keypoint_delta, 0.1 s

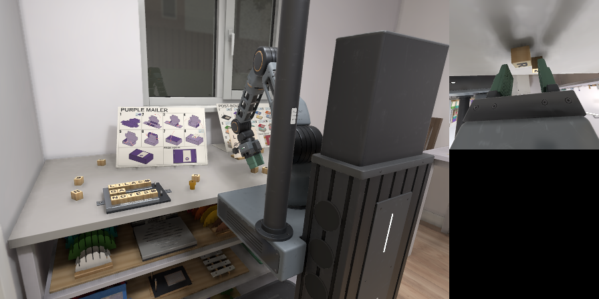R 153 339 1042, 39 87 -31, 62 1 78, 47. Base. Camera 1119, 1 26 97, 100 -3 0

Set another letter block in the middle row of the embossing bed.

R500505500515500519485500481 B500500500
